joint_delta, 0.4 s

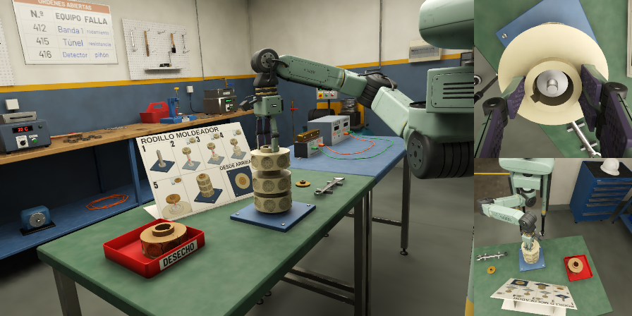R joints 45 107 -68 102 -68 106 -9, 673 75 1025, 0 0 -100, 95 -30 0, 57. Torso joints 619. Base. Camera -29 759 1213, 77 -60 -22, -63 -77 -8

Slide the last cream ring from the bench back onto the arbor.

R503493493511493492503488 B500500500
